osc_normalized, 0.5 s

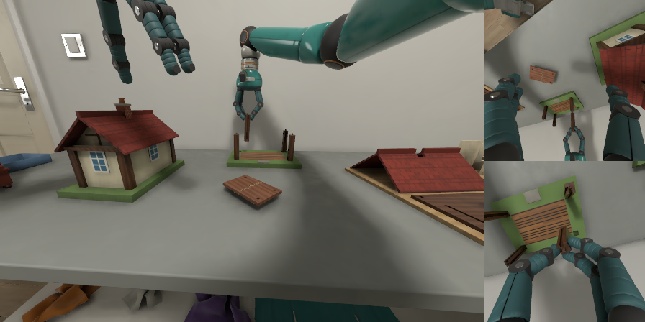R 569 -521 158, 1 3 -100, 88 47 2, 5, tips 0 -13 145, 12 13 146, -12 4 145. L 441 -160 238, 5 -25 -97, 99 17 0, 126, tips 0 75 145, 12 -74 147, -12 -74 147. Base. Head -46 18. Camera 159 -67 183, 66 -68 -31, -72 -70 0

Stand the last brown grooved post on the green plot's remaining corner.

[0.252, -0.024, -0.250, 0.020, -0.017, -0.351, 1.00, 0.000, 0.000, 0.000, 0.000, 0.000, 0.000, 0.000, 0.000, 0.000, 0.000, 0.000, 0.000, 0.000, 0.000, 0.000, -1.00, 0.000, 0.000, 0.000, 0.000, 0.000, 0.000, 0.000, 0.000, 0.000, 0.000, 0.000, 0.000, 0.000, 0.000]
